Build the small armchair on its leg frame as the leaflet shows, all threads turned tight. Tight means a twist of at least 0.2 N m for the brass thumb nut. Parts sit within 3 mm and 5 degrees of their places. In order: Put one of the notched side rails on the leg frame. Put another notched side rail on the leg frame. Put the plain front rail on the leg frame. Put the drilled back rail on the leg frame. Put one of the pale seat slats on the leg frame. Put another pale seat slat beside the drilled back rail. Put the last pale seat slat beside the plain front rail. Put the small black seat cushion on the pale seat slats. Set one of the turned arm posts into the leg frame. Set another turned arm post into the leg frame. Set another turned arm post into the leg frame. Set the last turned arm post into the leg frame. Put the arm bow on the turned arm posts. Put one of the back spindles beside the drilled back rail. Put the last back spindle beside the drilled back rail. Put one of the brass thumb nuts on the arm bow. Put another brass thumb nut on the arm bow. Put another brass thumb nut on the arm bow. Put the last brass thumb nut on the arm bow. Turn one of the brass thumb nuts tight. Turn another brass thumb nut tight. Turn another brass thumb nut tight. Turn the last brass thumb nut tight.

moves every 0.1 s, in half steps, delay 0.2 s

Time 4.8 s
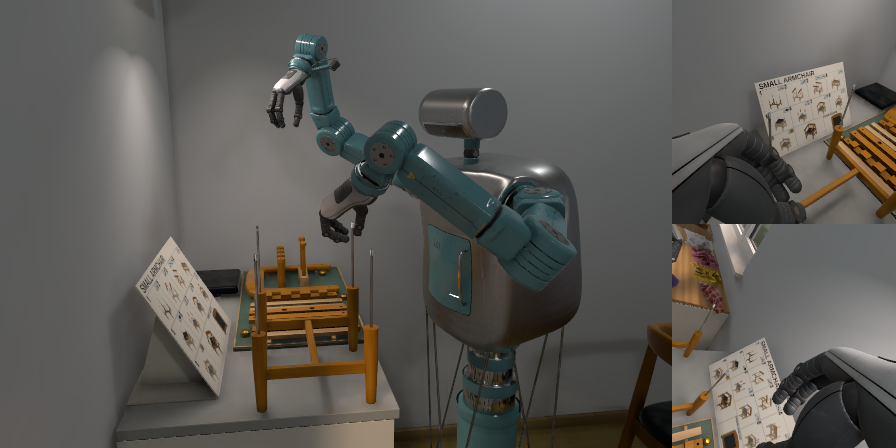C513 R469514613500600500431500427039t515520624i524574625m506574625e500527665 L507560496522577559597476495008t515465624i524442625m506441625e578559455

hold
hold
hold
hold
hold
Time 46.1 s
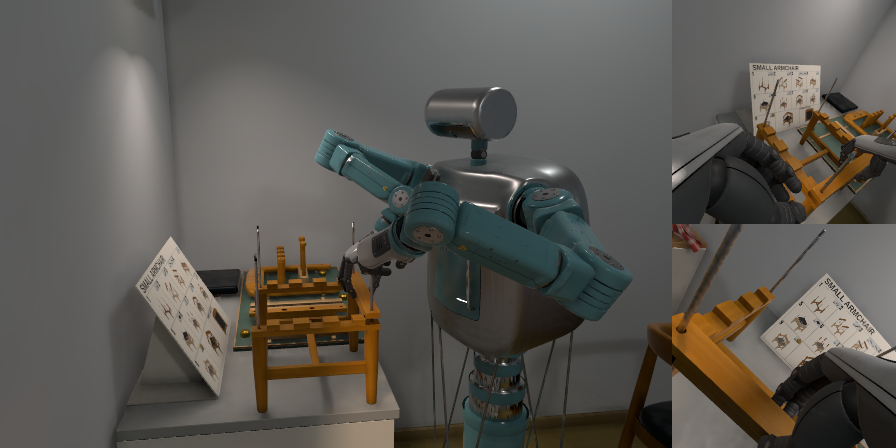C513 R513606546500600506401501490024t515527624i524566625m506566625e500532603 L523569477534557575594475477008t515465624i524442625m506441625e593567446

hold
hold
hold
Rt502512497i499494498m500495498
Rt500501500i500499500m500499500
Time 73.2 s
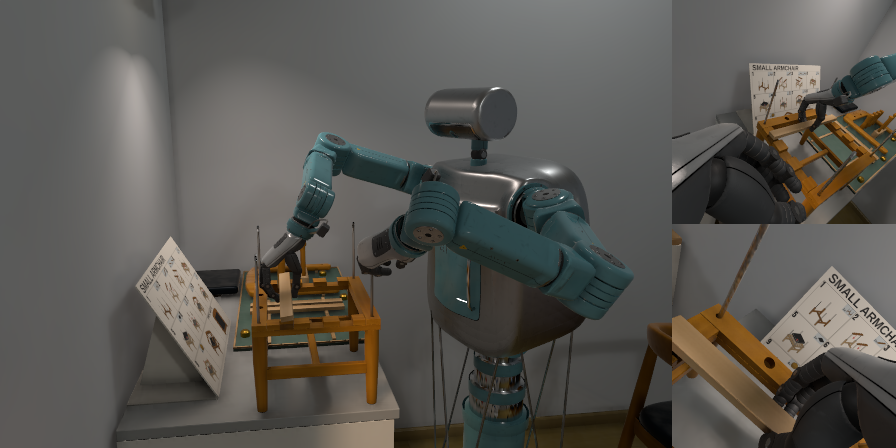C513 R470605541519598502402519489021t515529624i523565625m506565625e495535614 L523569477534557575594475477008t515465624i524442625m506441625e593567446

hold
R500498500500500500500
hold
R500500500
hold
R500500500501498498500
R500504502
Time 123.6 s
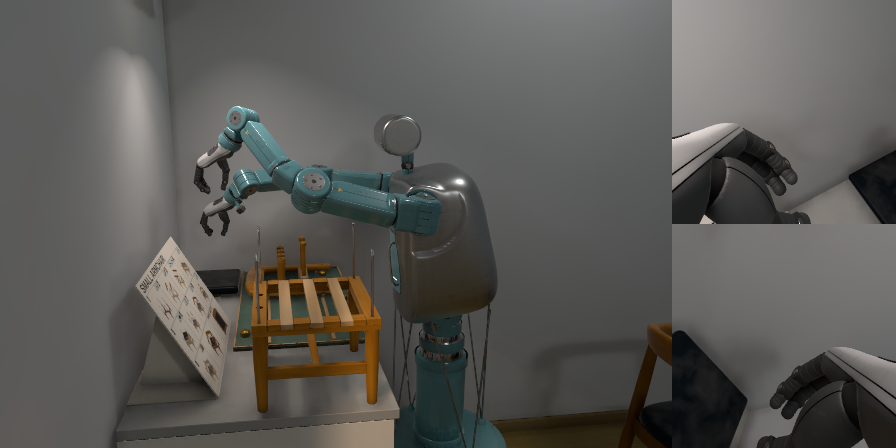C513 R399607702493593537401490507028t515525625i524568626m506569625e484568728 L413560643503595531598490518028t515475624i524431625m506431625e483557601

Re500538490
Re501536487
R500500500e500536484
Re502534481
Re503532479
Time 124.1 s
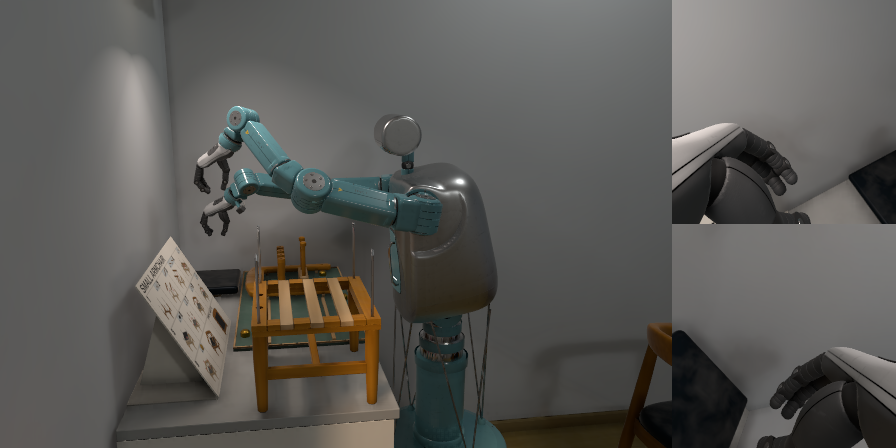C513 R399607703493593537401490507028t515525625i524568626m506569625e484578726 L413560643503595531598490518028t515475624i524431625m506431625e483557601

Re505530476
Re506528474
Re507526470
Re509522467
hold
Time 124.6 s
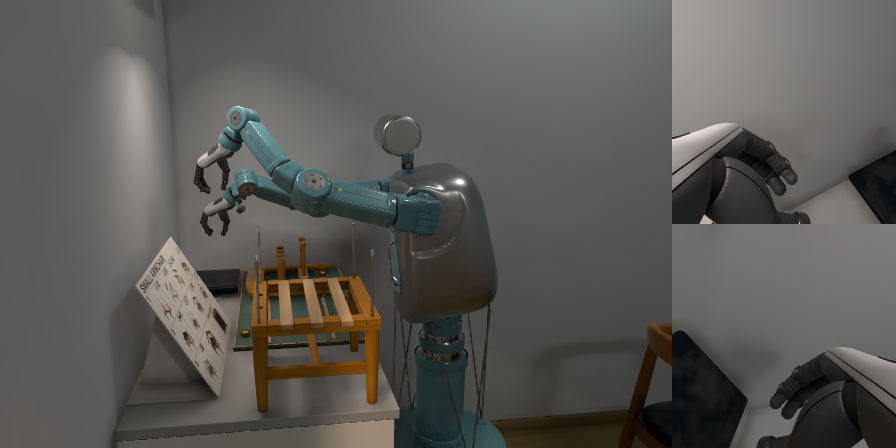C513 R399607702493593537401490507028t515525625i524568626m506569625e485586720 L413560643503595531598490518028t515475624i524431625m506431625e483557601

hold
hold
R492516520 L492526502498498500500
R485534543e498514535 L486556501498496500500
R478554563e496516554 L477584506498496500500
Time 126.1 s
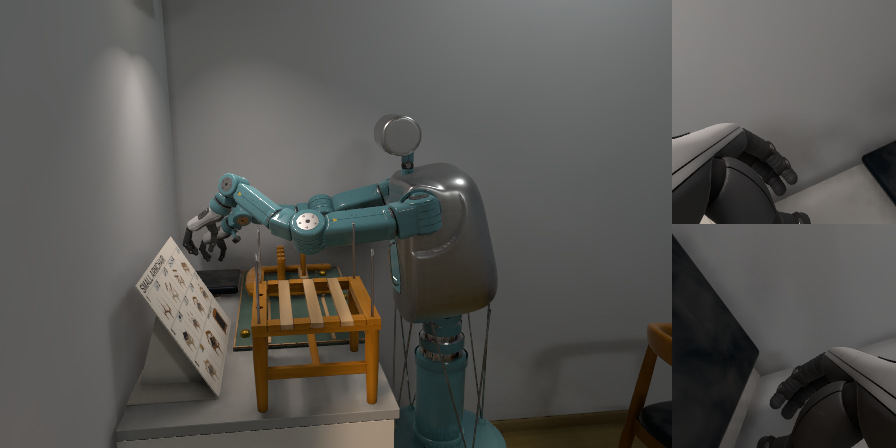C513 R389639731493592537401490508028t515525625i524568626m506569625e487596729 L400609645498597524596495528028t515475624i524431625m506431625e482585601

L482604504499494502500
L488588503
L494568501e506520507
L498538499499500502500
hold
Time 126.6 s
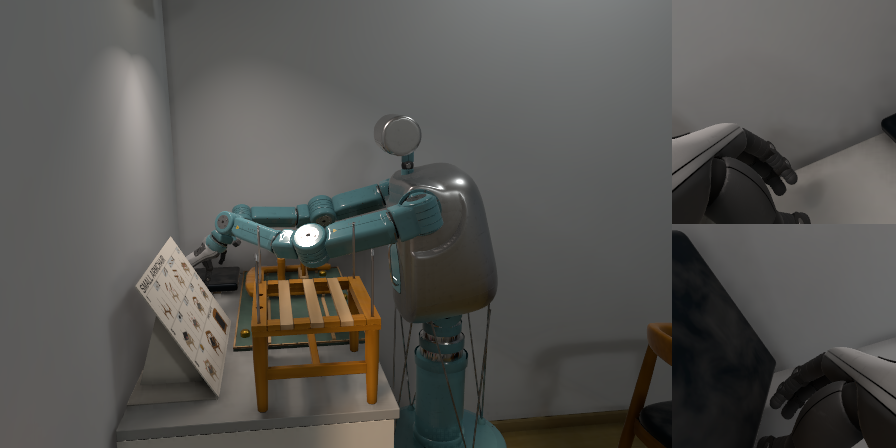C513 R389641731493592538401489507028t515525625i524568626m506569625e487597729 L394636647496597522594497533028t515475624i524431625m506431625e483596607

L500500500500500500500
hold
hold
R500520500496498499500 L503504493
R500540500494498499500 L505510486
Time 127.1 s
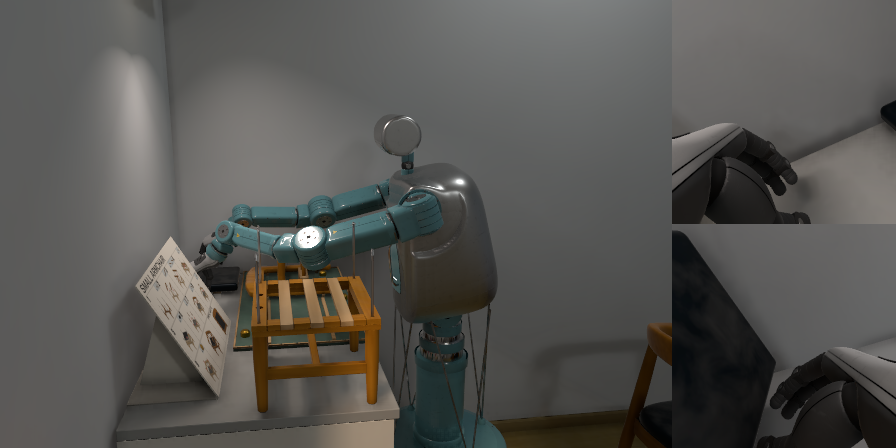C513 R389641731493592538401489507028t515525625i524568626m506569625e487597729 L394641647495597522594497533028t515475624i524431625m506431625e484597607

R501544496492498500500 L506516482498500500500
R503544487489498498500 L504516483
R505544468478500495500t505499501 L504520483
R509544442470500493500t508499501i501501500 L502520483
R515542423463500490500t512498501 L501522485500498498500
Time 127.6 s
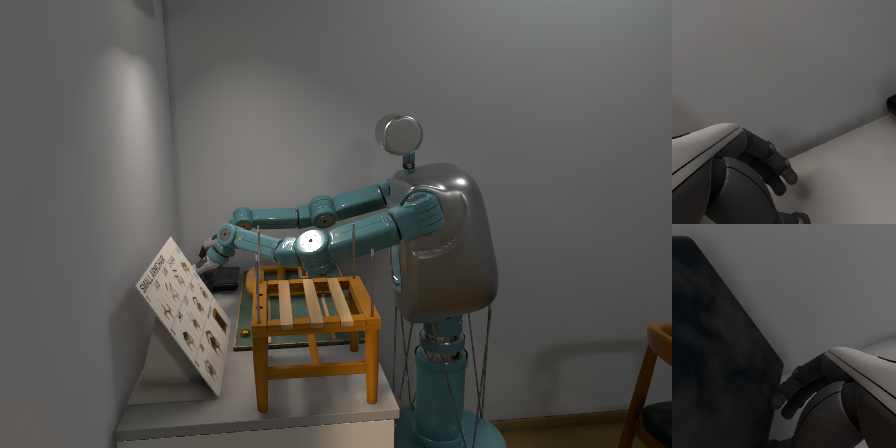C513 R389644730491594533401489506028t509526624i523568625m506569625e487597728 L396643643494598521594498533028t515475624i524431625m506431625e485599604

R518542418460500489500t515497501 L500522490
R516542418458500489500t516495502i502501501 L497518497
R516544418459500491500t518493503 L494516501
R515544425463500490500t518491503 L494512508
R515544435469500491500t518489503i501501500e504512493 L495506512
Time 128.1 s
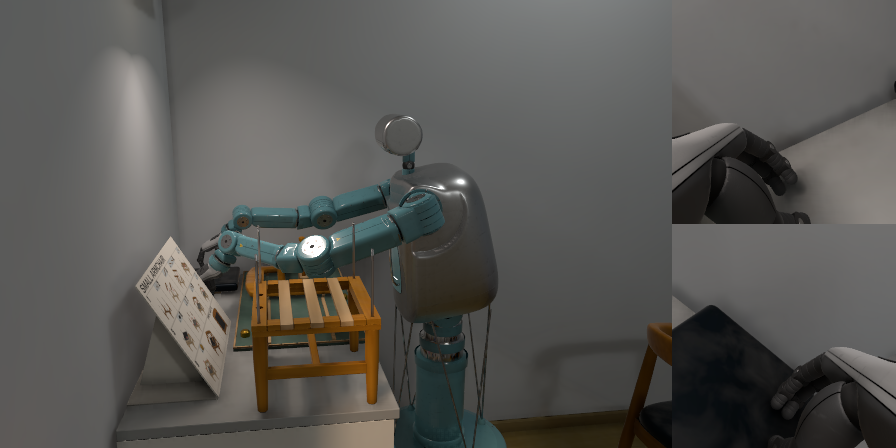C513 R390644715494600507401494508023t507531622i523568625m506569625e487597726 L397648640495598521594498534028t515475624i524431625m506431625e486602601

R514544447477500491500t512488503 L495502514
R514544462482500492500t508488503m500503503 L495502512
R512542473t504488502
Rt503488502i499499500m501506505
Rt498489501m501507505
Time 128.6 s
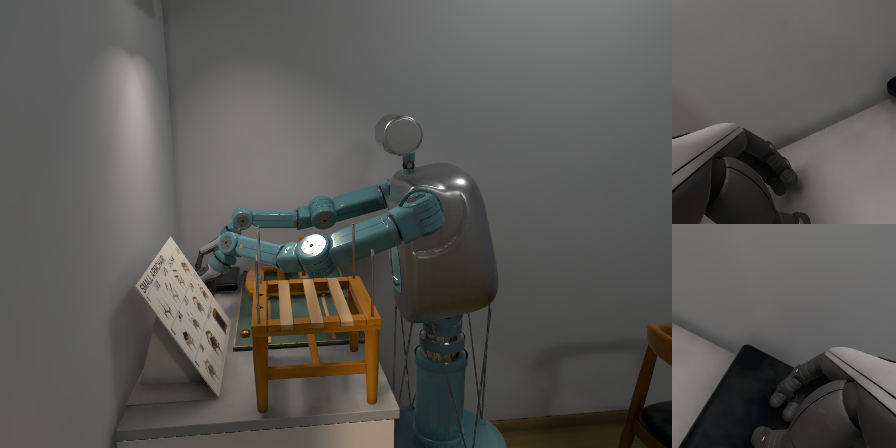C513 R392644699497598480400499509024t524528624i525569626m506565622e487597724 L396649643495598521594498534028t515475624i524431625m506431625e485602604

Rt496491502m501508506
Rt494492501m501509506
Rt493494501m501510506
Rm501511506 L496504501
Rt493496500m501512506 L494506501
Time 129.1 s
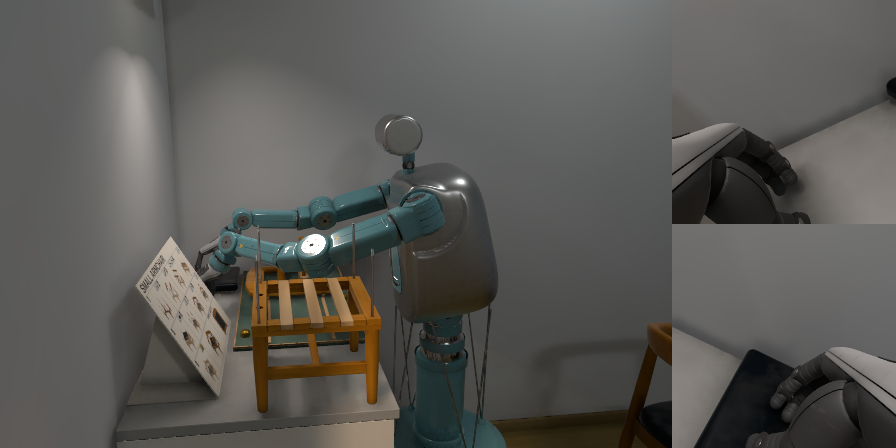C513 R392644697497598478400499509030t524521625i524568625m506564623e487597724 L396649643495598521594498534028t515475624i524431625m506431625e485602604

Rt492497500m501513506
Rt490498500m501514506 L494506499
Rt490499499m501515506
Rt490500499
Rt491501499m500514506
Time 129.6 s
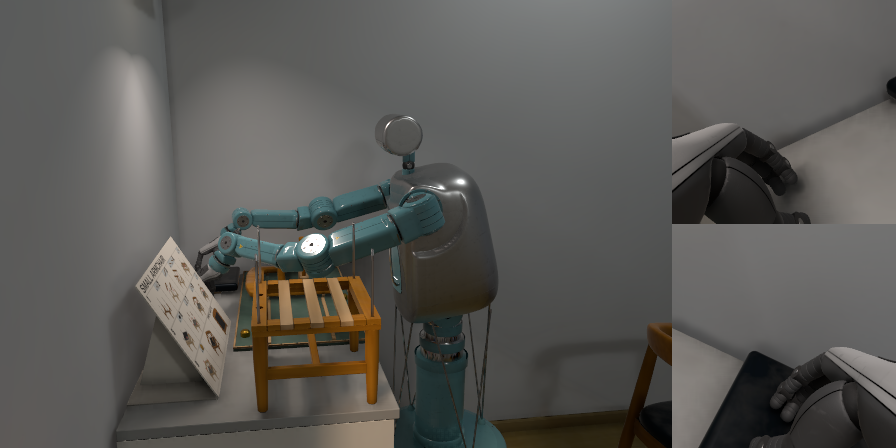C513 R392644696497598478400499509031t520521625i524568625m507565624e487597723 L396649643495598521594498534028t515475624i524431625m506431625e485602605

Rt495501500m500511505
R508548500t500507499i500497499m499501501
R511548493t502513498i499495499m499496500
R511548487t503516497i499494499m499495499
R510548481t503516497i499495499m500493499e503508493
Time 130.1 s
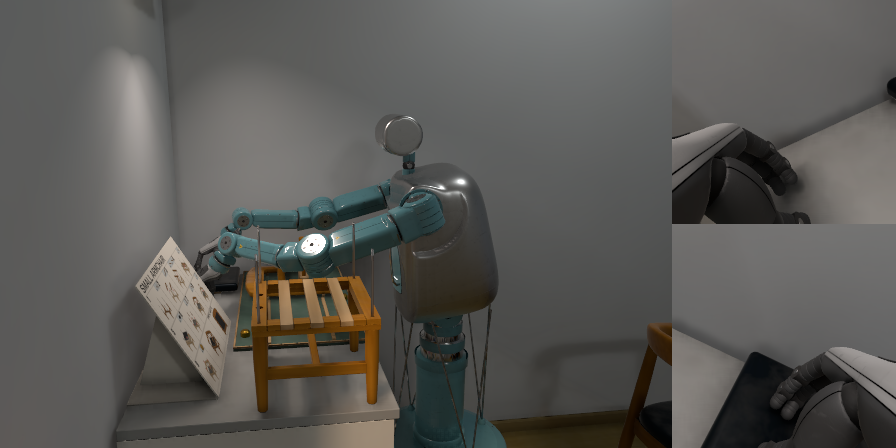C513 R392644696497598478400499509032t513521625i524568625m507568624e487597723 L396649643495598521594498534028t515475624i524431625m506431625e485602605

R509546479t503511498i500498499m500496500e503504493
R507544478t503504500i500501500m500501502
R507542476t503498502i501503501m500504503
R509540475t503494503i501504501m500506504 L496504501
R509540477t504492503m501507504
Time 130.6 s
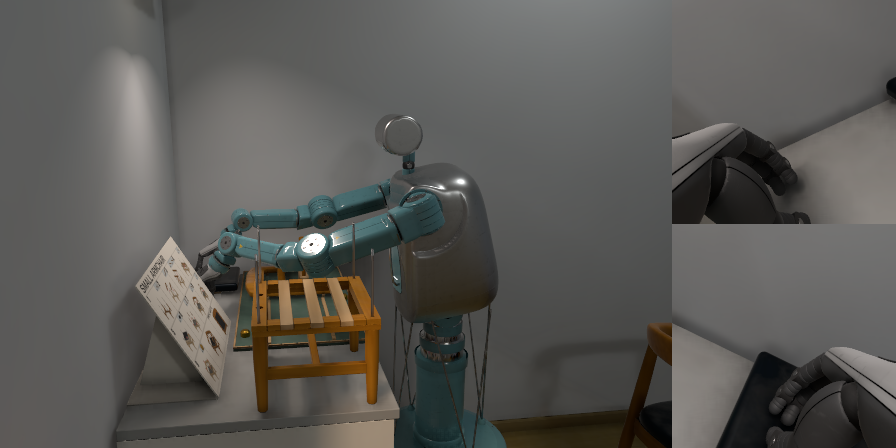C513 R393645692498598479400500509009t512537621i523562624m506560621e487596722 L396649643495598521594498534028t515475624i524431625m506431625e485602605

Rt504490503i500504501
Ri500504501m501508504
Rt504490503
Rt503490503
R507536494
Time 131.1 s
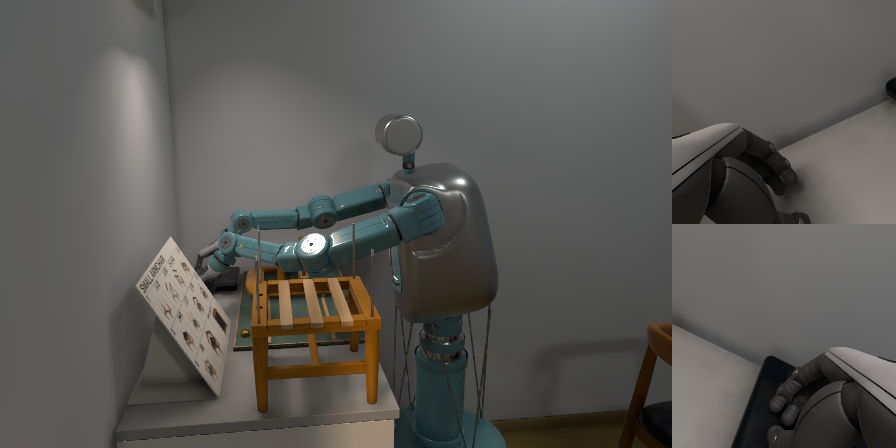C513 R393645690498598479400500509011t512537621i523564624m506560621e487595720 L396649643495598521594498534028t515475624i524431625m506431625e485601605

R505520497499500496500e500508510
R504502501e499504521
R504484507502502500500t501492502e497502523
R504470518508504500500i500501500e499496523
R512472534518508496500t500497500m500503501
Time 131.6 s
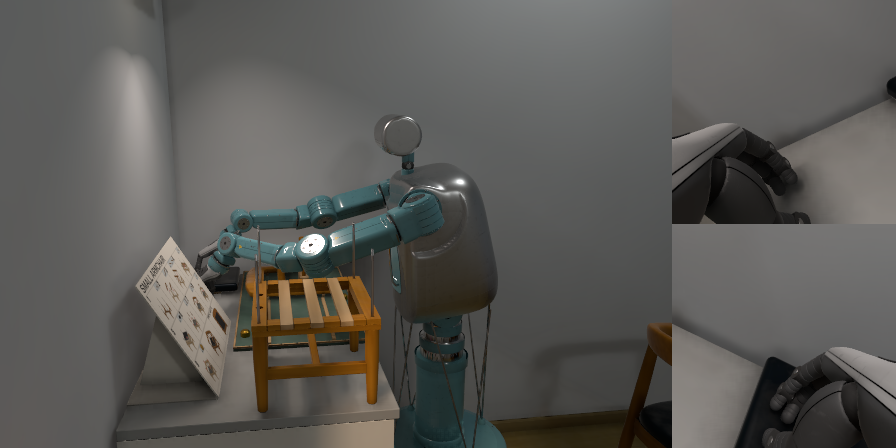C513 R393644689499598479400501509019t515531623i523567625m506563622e487596722 L395650643495598521594498534028t515475624i524431625m506431625e485602605

R520486549525512492500t500498500
R523498554529516491500m500501500
R523500554531516491500
R523500554531516491500
R523500554531516491500
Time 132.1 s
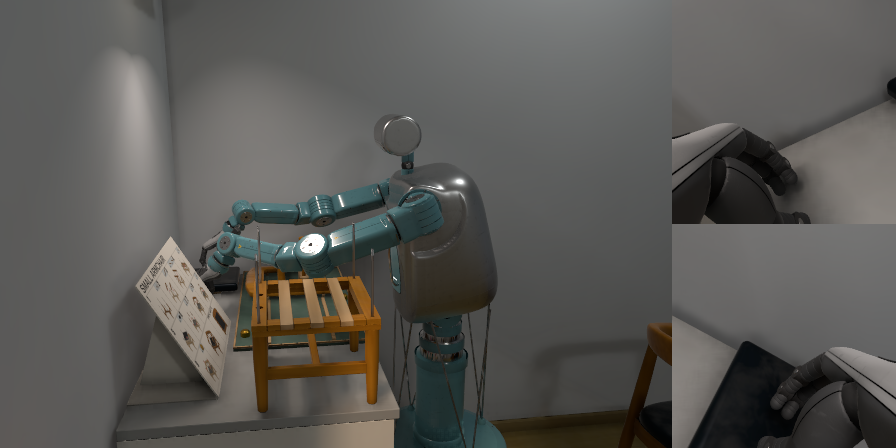C513 R397639699501600496402502517028t515525624i523568625m507569625e487596728 L395649643495598521594498534028t515475624i524431625m506431625e485601605

R523500554531514493500
R524500556533514492500
R524500556533516490500
R521500553529516491500
R518500543523512493500
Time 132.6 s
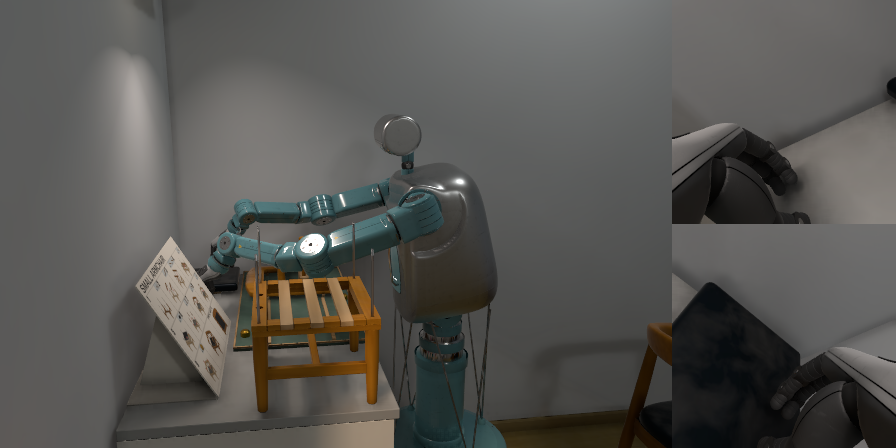C513 R403639715510597523405502532028t515525624i523568625m507569625e487595731 L395650643495598521594498534028t515475624i524431625m506431625e485601605

R514502532519508493500
R508502517
R501500504504502499500
hold
hold
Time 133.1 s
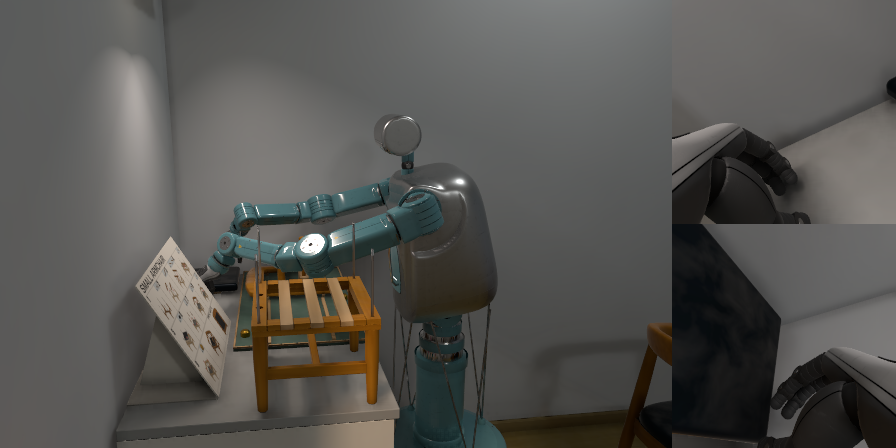C513 R408638725518590540409500541028t515525624i523568625m507569625e487595730 L395650643495598521594498534028t515475624i524431625m506431625e485601605

R500502500
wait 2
R502504500
hold
R500502500
hold
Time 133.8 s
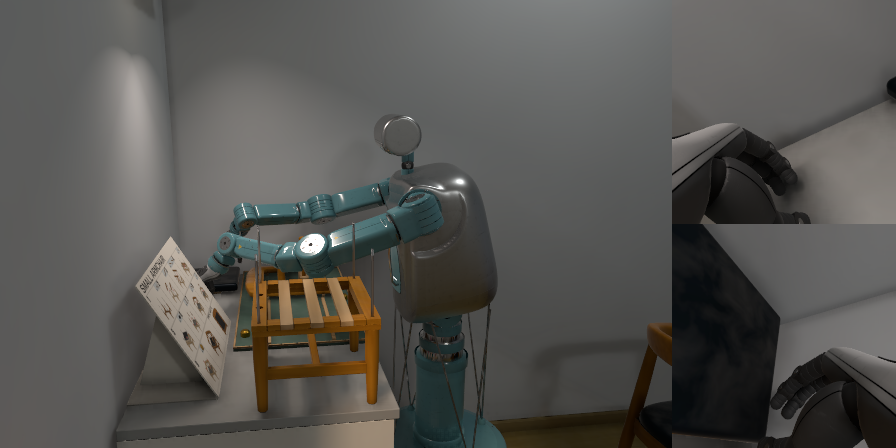C513 R408639726518590540409500541028t515525624i523568625m507569625e487595730 L395650643495598521594498534028t515475624i524431625m506431625e485601605

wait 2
Rt506503501i501506501m500501501
Rt530516497i502526500m500512503
Rt548535484i503552490m500545502
Rt544552467i502559478m499563491
Rt517559457i500542478m498567473
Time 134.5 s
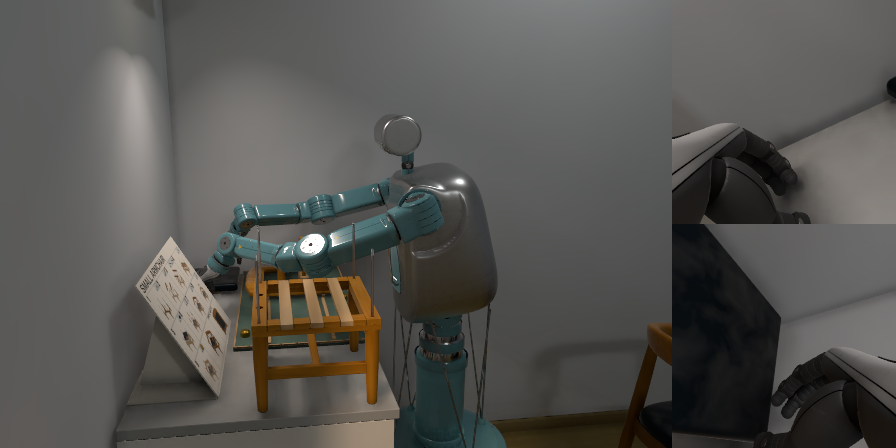C513 R408639726518590540409500541031t525529625i524577626m507572626e487595730 L395650643495598521594498534028t515475624i524431625m506431625e485601605

Rt490549462i500521485
Rt487526480i500509492m498511492
Rt491509494m499498501
Rt498496507i501494506m500472517
Rt493487514i502481515m500420511
